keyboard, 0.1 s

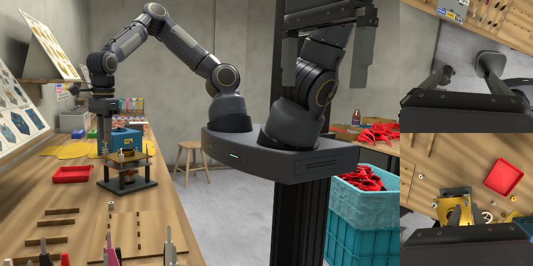R -293 176 913, 0 100 0, -72 0 70, 27. L 171 -6 435, 0 100 0, -47 0 88, 110. Base. Camera 337, 0 17 99, 100 -2 0

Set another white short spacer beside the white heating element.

R> f5
